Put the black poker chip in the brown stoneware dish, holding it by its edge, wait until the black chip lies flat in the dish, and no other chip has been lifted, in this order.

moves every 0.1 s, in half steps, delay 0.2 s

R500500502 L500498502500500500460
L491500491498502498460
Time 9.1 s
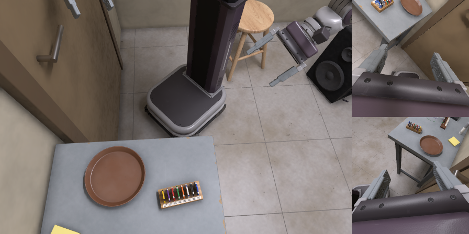C563 R447615391542558430430471434094e439517448 L558629352425558468441464573094e586529383

L478502470497506495460
R498498502 L462506445495510493487
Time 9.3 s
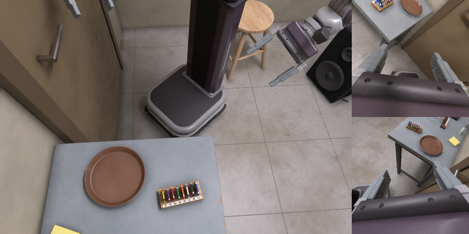C563 R447615392542558430430471434094e439517448 L558629351425558469442465573065e585529382

L451510425493512491500
L445512416492514489500
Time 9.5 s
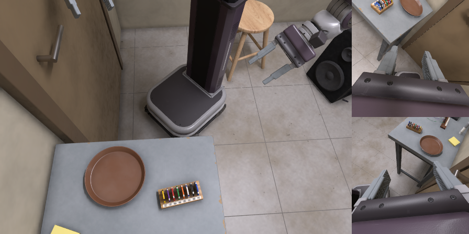C563 R447615392542558430430471434094e439517448 L554630346425560471444467576052e582529378

L443514414490514488500
L443516414490514488500
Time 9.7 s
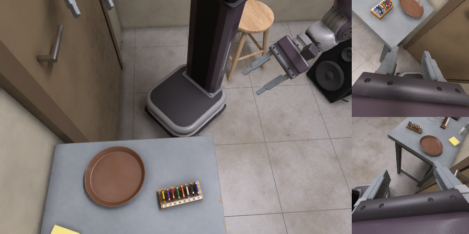C563 R447615391542558430430471434094e439517448 L547632335427563474447472580052e577530371

L445516414490514488500
L445518414489514490500
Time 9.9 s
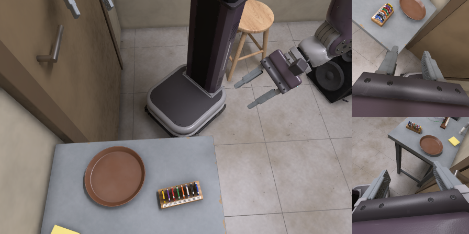C563 R447615391542558430430471434094e439517448 L542633328428564475450475583052e572532365

L445520414489514490500
L445524414490514488500
